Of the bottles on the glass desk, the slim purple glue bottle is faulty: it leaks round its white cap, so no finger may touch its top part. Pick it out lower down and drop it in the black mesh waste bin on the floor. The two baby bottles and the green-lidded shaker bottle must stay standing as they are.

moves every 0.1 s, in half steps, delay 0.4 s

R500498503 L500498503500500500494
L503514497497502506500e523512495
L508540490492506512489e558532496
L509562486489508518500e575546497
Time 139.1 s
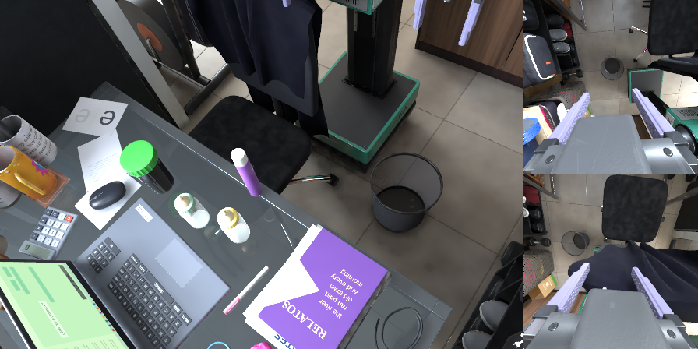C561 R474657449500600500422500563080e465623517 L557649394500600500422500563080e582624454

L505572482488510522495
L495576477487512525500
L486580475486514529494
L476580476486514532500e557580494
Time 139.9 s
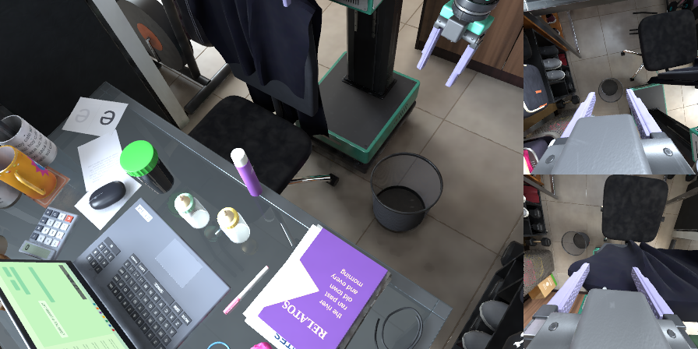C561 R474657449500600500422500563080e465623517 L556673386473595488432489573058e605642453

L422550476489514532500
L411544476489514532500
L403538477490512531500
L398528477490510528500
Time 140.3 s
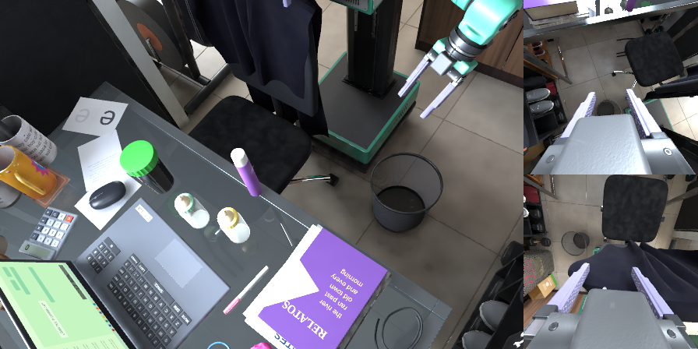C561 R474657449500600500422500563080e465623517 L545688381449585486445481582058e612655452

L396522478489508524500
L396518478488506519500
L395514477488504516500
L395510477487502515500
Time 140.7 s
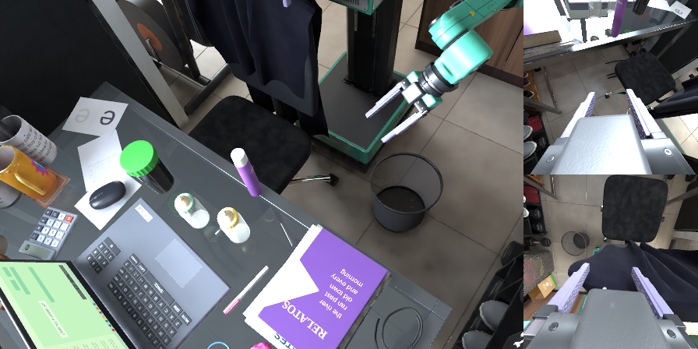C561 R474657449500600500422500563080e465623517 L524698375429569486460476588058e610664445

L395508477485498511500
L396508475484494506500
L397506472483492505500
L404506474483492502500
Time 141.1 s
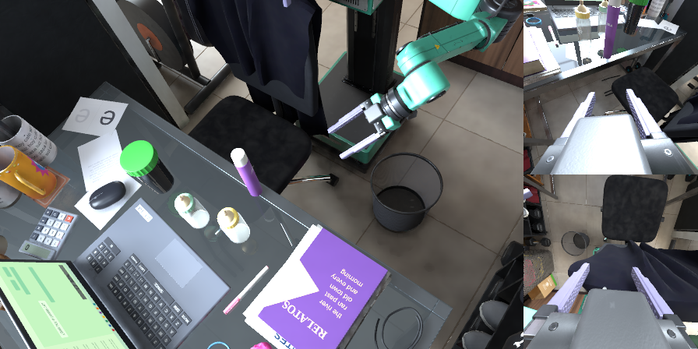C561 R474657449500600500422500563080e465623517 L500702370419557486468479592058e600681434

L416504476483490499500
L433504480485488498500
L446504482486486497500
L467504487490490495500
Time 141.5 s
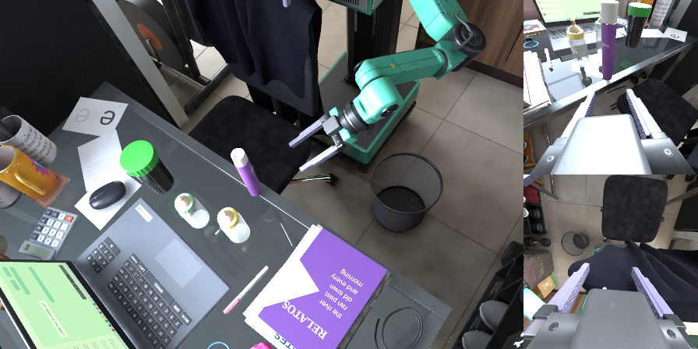C561 R474657449500600500422500563080e465623517 L477704365417552478468488594058e582694426

L490504492
L504504496500496500500
L506502497
hold
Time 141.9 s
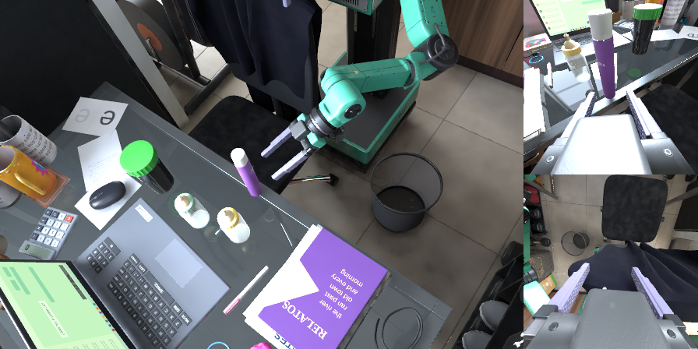C561 R474657449500600500422500563080e465623517 L461704361420550467462499592058e567697424

L492508497
L478520490
L464526484
L456530481
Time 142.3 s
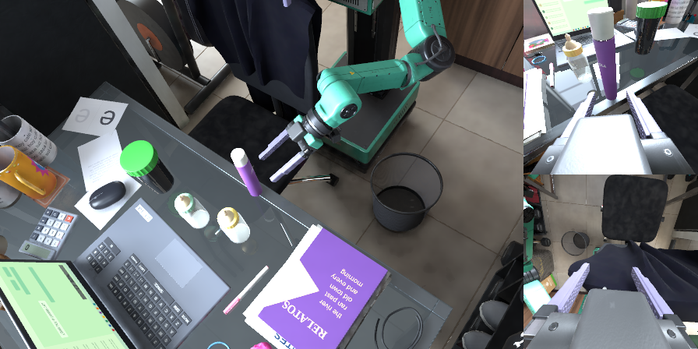C561 R474657449500600500422500563080e465623517 L461705360421550466460500592058e565697423

L454530482
L458526484
L464520487
L471516489500498500460
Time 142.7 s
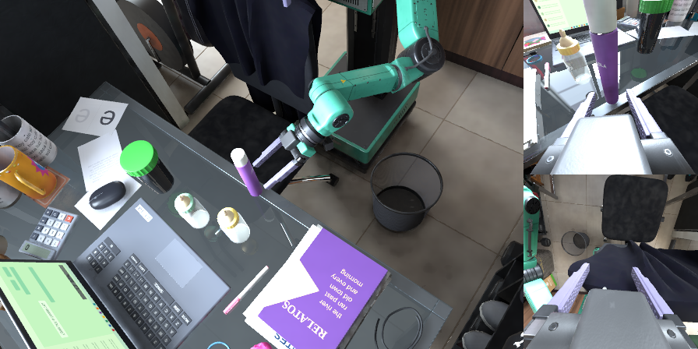C561 R474657449500600500422500563080e465623517 L455710357421551466460500592058e560698424

L480510493500498500460
L492504497497500500460
L499500501497500500460
L501500501500500500490
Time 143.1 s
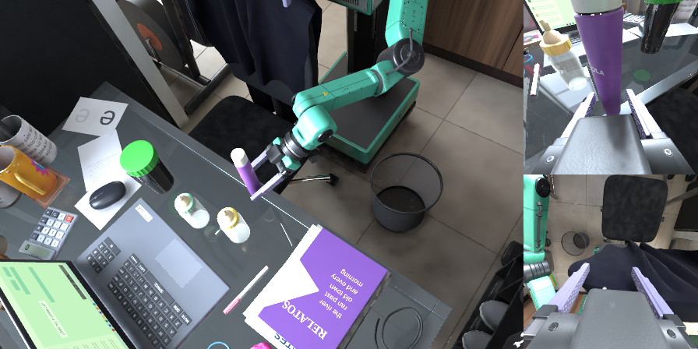C561 R474657449500600500422500563080e465623517 L446716353421551466460500592058e548697424

L501500501500500500490
L501500501500500500490
hold
hold
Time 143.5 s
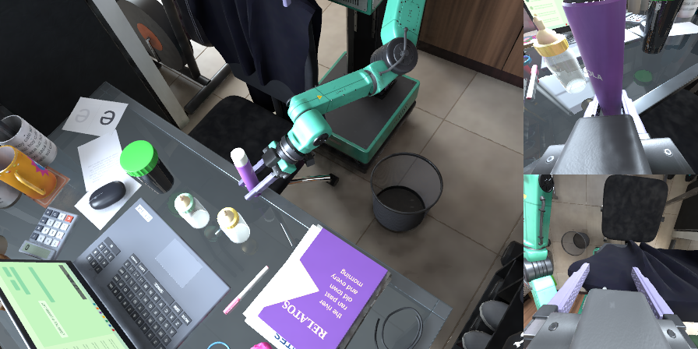C561 R474657449500600500422500563080e465623517 L444717352421550465460500592033e544696425

L506476503
L513454502
L534444504e535484487
L558450507
L583480511500500500500
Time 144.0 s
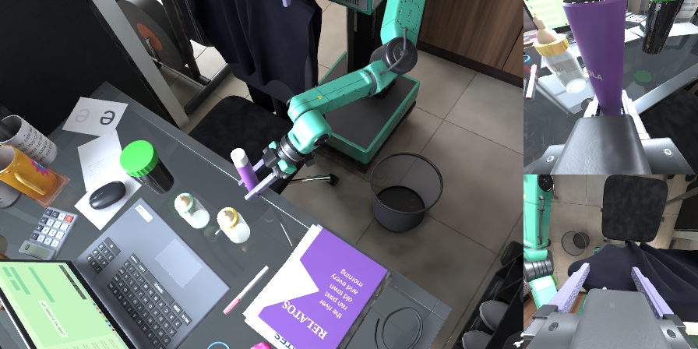C561 R474657450500600500422500563080e465623517 L444717352421550466460500592033e544696425

L598508513
L600534515
L593552516
L586564517501500499500
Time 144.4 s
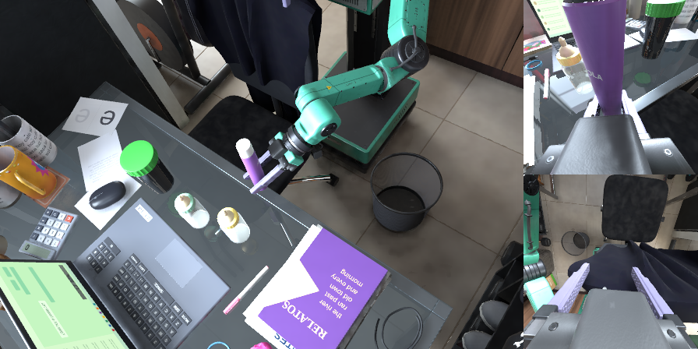C561 R474657449500600500422500563080e465622517 L451707352421550465460500591033e552694423

L583570517503496497500
L580574517504492496500
L576578518504492496500
L573582518503492494500
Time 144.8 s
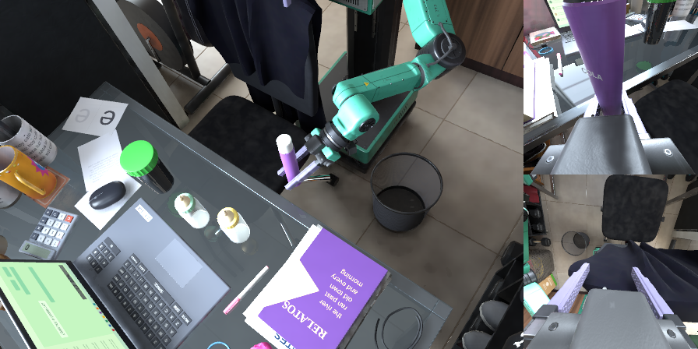C561 R474657449500600500422500563080e465622517 L473714355421550465459500591033e574698425

L570584517503490494500
L570584517505488493500
L567586517505488493500
L564586517505488493500
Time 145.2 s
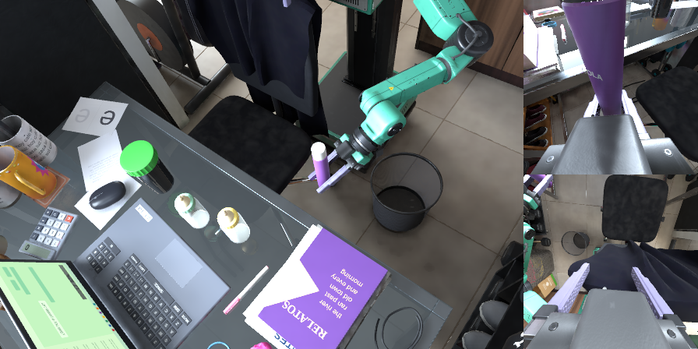C561 R474657449500600500422500563080e465622517 L490730358424553462455499589033e591697432

R498498504 L564588517506488495500
R494492503497500503500 L561590517506486495500
R489484502496500504500 L560590516503486494500
R486478502493500504500e493506498 L561590517505486493500
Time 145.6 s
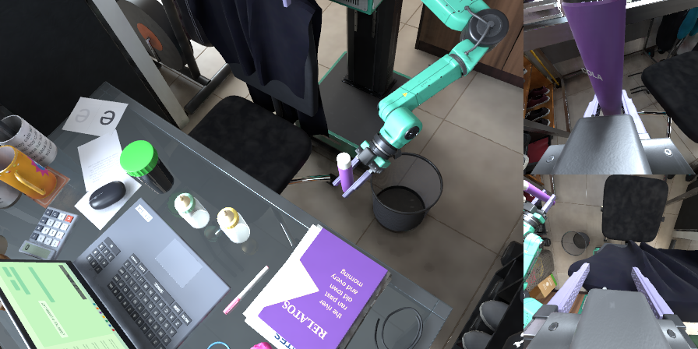C561 R474657449500600500422500563080e465623517 L505750362430557458447498585033e599695437

R484476501491500505500e489508497 L560590521505486493500
R482472501491500508500e492504497 L557586530505484493500
R479470500491500508500 L560582540503484492500
R479470500491500508500 L561574552505486493500
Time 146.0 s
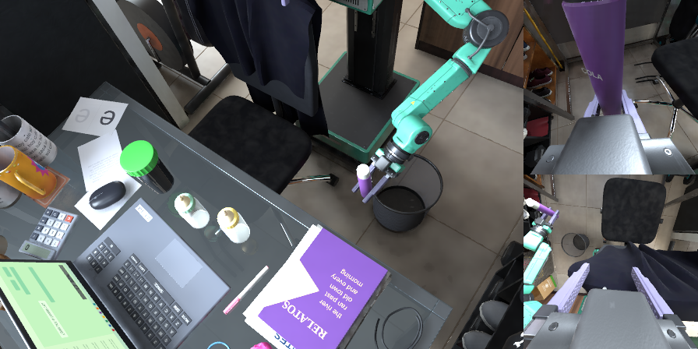C561 R473655449499600499422500563080e465622517 L519770365437562454439497580033e602701443

R479468500490500509500 L562564562505486493500
R479468500490500509500 L563556570503486494500
R479470500491500508500e499502499 L563552575503488494500
R482472501490500507500e500502497 L561548577503488494500
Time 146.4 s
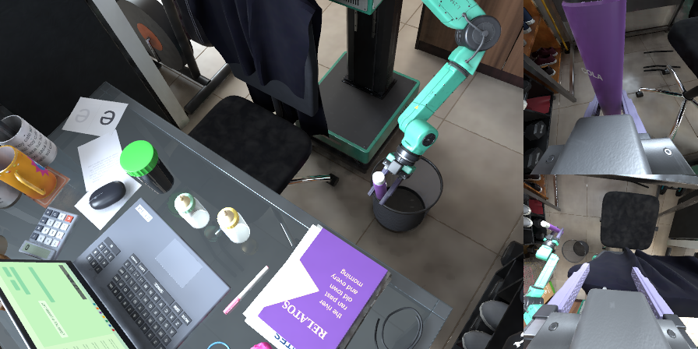C561 R469650448494600492422500563080e463623518 L532790371445567450431498572033e603712453

R482476498491500505500e503500500 L561546577503488494500
R484478501493500507500 L561542579503490494500
R489482502494500505500 L560540581503492494500
R493488504 L556536576503492497500
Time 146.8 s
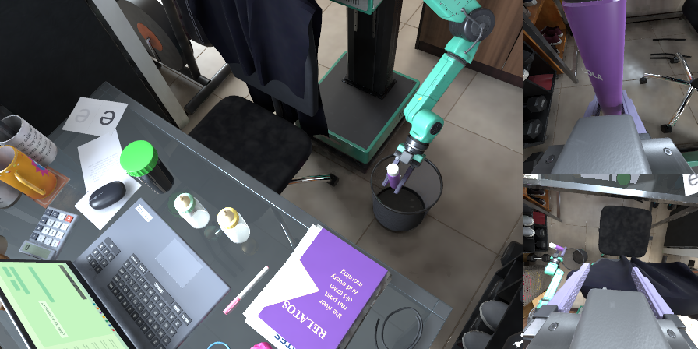C561 R464643448488598485422500563080e464622518 L546803386453571447424498565033e605719470

R497494503499500501500 L551532568501494499500
L544528557500496497500
L536522548
L520510531
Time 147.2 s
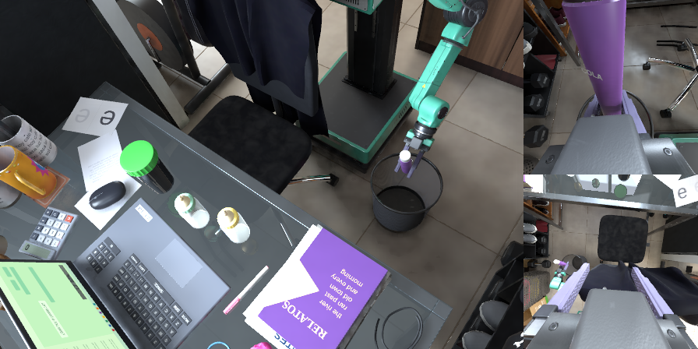C561 R461638447484597480422500563080e464622519 L560813404460574446419500559033e605720487

hold
hold
L500498500
hold
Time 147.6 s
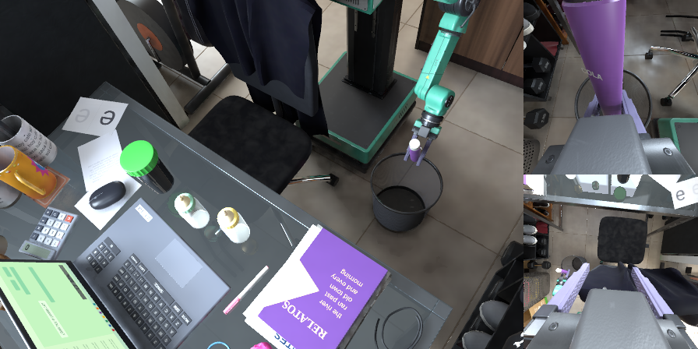C561 R461638447483596479422500563080e464622518 L570820417463575446417500556033e603719497

hold
R500498506 L499496501
hold
hold
R498498504
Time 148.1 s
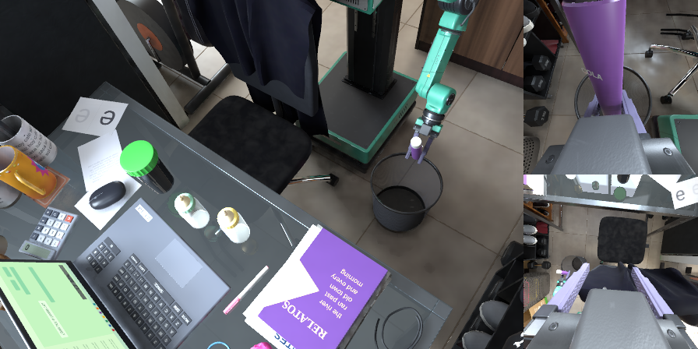C561 R461638447483596479422500563080e464622518 L571820418463575446417500556033e603719497

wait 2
R500502503 L501500501
R500514503e500516500 L501512501e503514497
R501530504e500534500 L499528501e503530500
R501544504e498542504 L499542501e499544499
R498552504e494540508 L501550501e496548496
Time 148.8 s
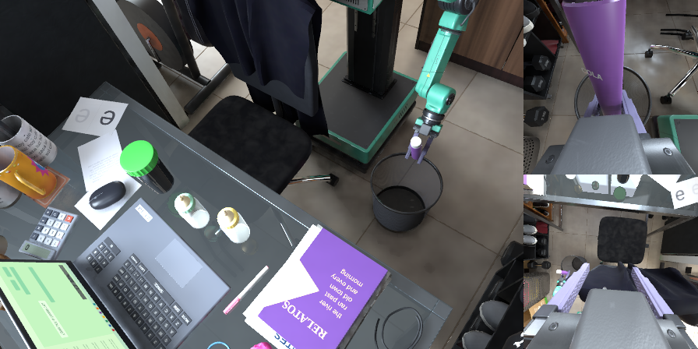C561 R461638448483596479422500563080e464622519 L570820418463575446417500556033e603719498

R498546504e496540504 L501544501e497544497
R500538503e500540500 L499538501e500540500
R500536503e501540499 L499536501e501538499
R500536503e501540499 L500536500e501538499
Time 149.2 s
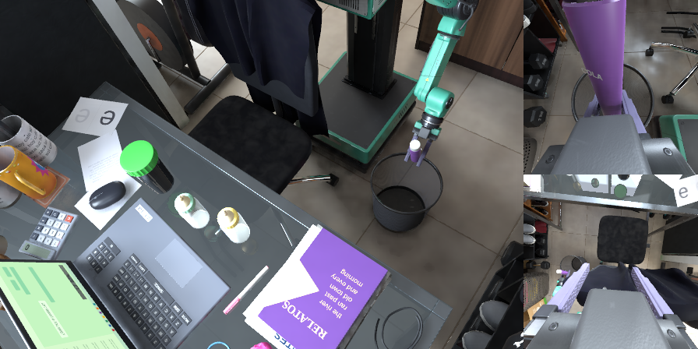C561 R461644448483596479422500563080e464628519 L570826418463575446417500556033e603725497

R500536503e501540499 L501534501e503538500
R500528503e506542492 L501526501e506534503
R500514503e508528490 L500512503e506520503
Re504510496
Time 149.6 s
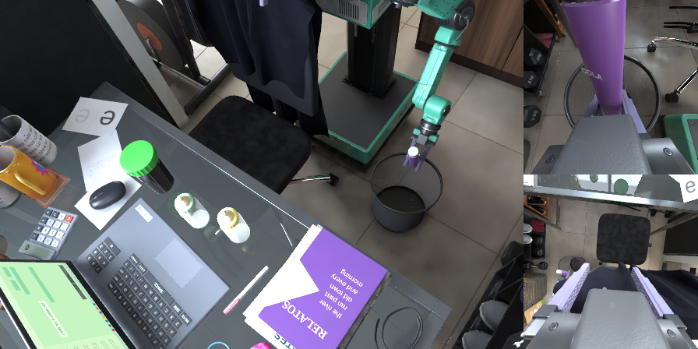C561 R461654448483596479422500563080e463636520 L570836418463575446417500556033e603735497

L500498500
hold
hold
L503522506507500496500
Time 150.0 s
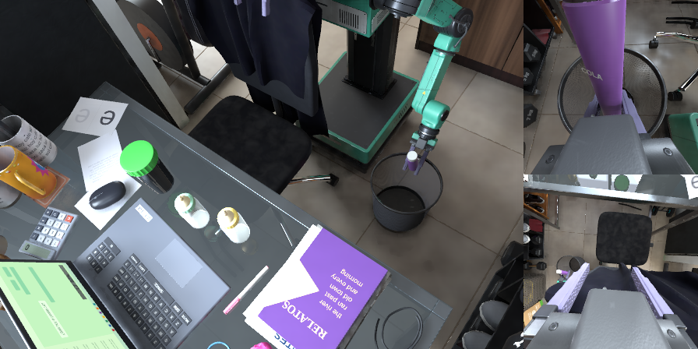C561 R461660448483596479422500563080e464645519 L571842418463576446417500556033e604742498

L504544510513498491500
L505554512517498490500
L505558512522498485500
L505562512525496483500
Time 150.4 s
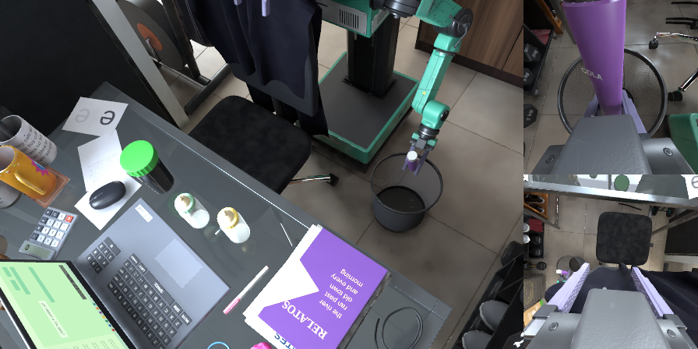C561 R461660448483596479422500563080e464645519 L571842418463575446417500556033e604742498

L505564512526496481500
L507562510523496484500
L507558507519498488500
L504546504
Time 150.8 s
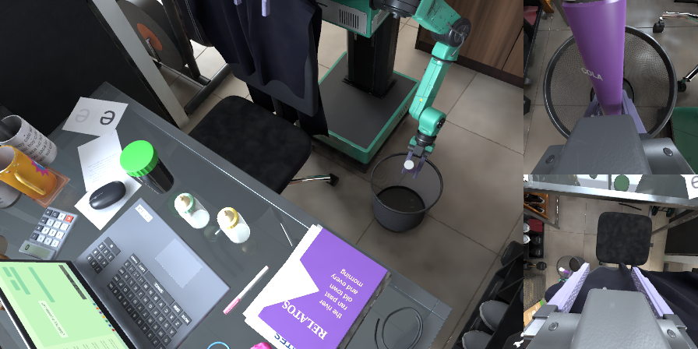C561 R461660448483596479422500563080e464645519 L571854420470584456417500555033e601746491

L501532501503500497500
L501516501
L500504500
hold
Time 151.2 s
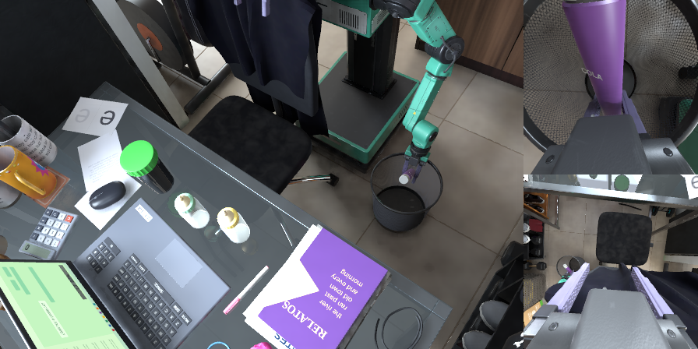C561 R461660447483596479422500563080e464645519 L573869422481594470415500553033e595751479

hold
L500498500500500500540
L500498500500500500540
L500496500497500500540
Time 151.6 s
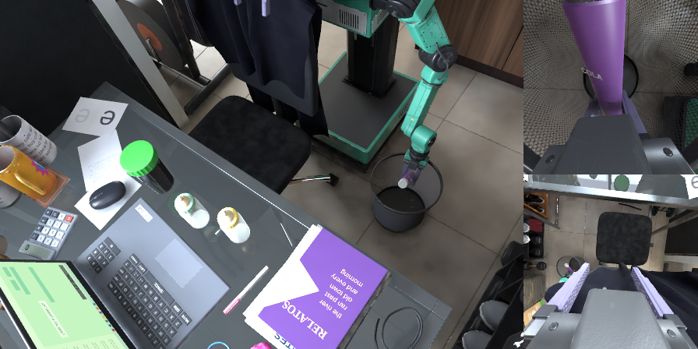C561 R461660448483596479422500563080e464644519 L573874422482594472415500553033e590753476

L500498500499500499511
L499498501500500500500
hold
L501494501
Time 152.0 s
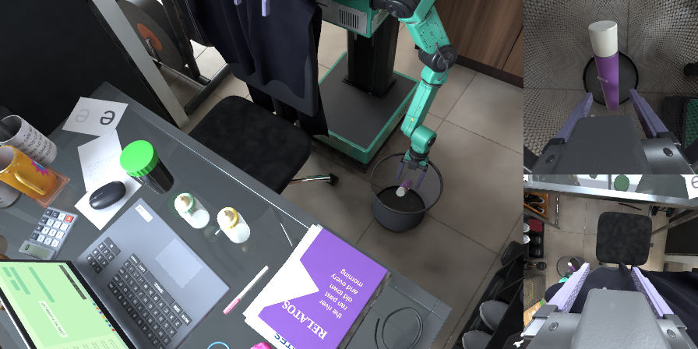C561 R461660448483596479422500563080e464644519 L573874422482594472415500553073e590753476

L501474501
L500450500
L500432500
L500420500
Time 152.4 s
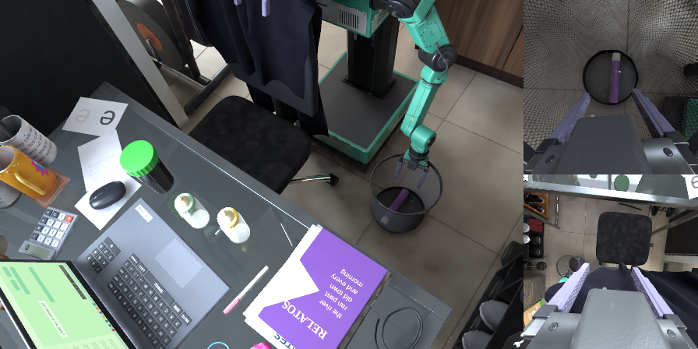C561 R461660448483596479422500563080e464645519 L573873422482594472415500553080e590754476

L499410501
L499404501e561436507
L500410500e554436500
L497418500
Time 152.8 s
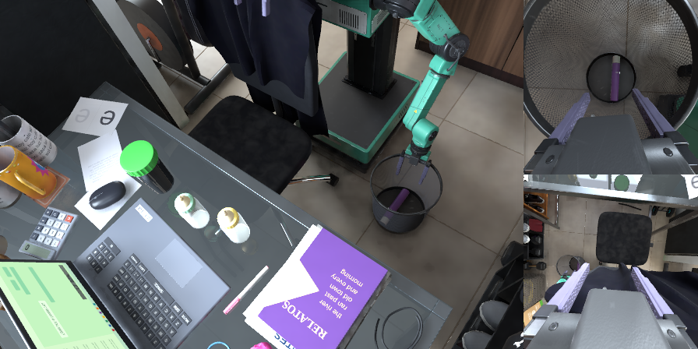C561 R461660448483596479422500563080e464645519 L573862422483594472415500553080e599748480

L497428500
L499440501
L499464501
hold
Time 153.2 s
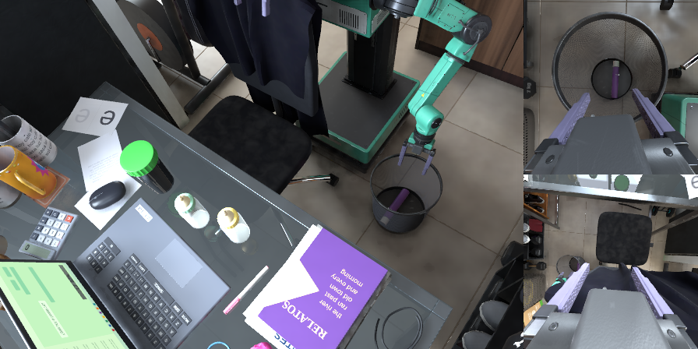C561 R461660448483596479422500563080e464645519 L573842422483594471415500553080e612735483

hold
hold
hold
hold
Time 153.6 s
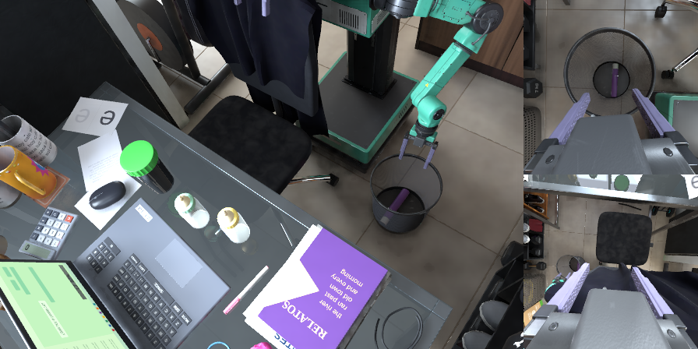C561 R461660448483596479422500563080e464645519 L573832422482594472415500553080e617727483

hold
hold
hold
hold
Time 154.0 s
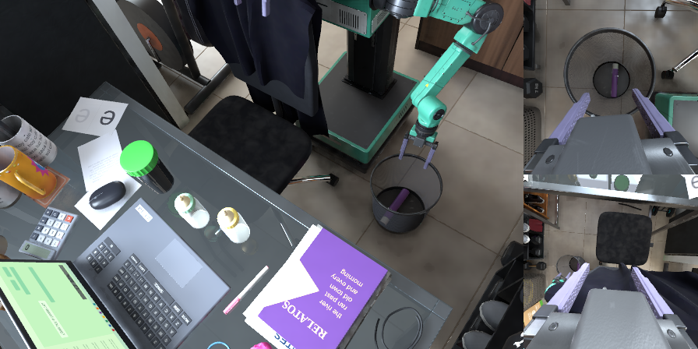C561 R461660448483596479422500563080e464645519 L573832422482594472415500553080e617727483

hold
hold
hold
hold
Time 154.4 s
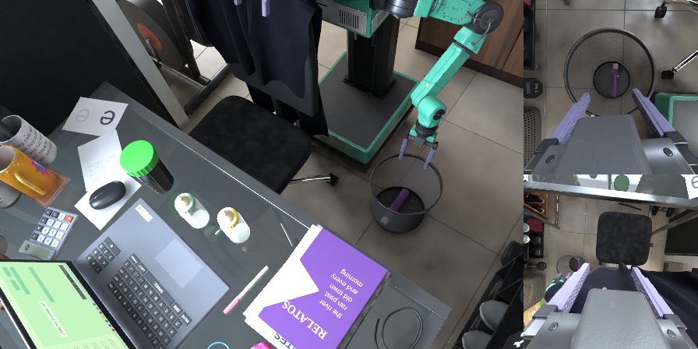C561 R461660448483596479422500563080e464645519 L573832422482594472415500553080e617727483

done
